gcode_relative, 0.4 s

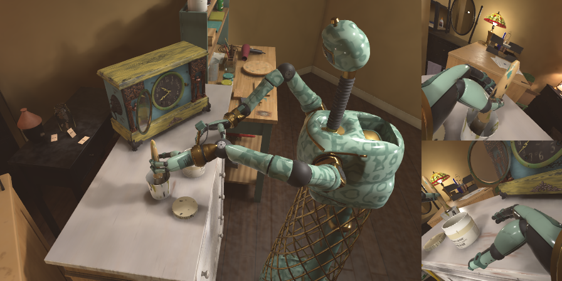R 486 62 47, 8 94 -34, 100 -9 0, 81, tips 13 -10 103, 18 89 104, 4 90 105. L 610 289 152, 86 -37 -35, -39 -92 0, 17, tips 13 -24 105, 18 -54 105, 3 -54 105. Camera 351 907 760, 12 -76 -64, -99 -15 0

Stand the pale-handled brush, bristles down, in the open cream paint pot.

T1 G91 G1 X0.4 Y0.1 Z-0.1
T2 G91 G1 X0.4 Y1.2 Z40.6 A0.0 B0.0 C0.0 S2.5
T2 M100 (thumb) 0.0 -1.3 -0.5
T2 M100 (index) -0.5 1.0 0.0
